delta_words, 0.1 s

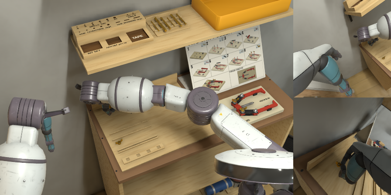R -172 1155 1026, 0 100 0, 73 0 68, 0, tips 24 48 133, 28 67 135, 9 54 83. L -358 878 694, 0 100 0, 40 0 -92, 119, tips 22 14 152, 30 -130 154, 6 -130 154. Base. Camera 1195, -1 72 69, 100 2 0

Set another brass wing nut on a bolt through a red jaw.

R up 3 tipaway 0 open 1t501504498i500497498m500500497 L right 0 B500500500
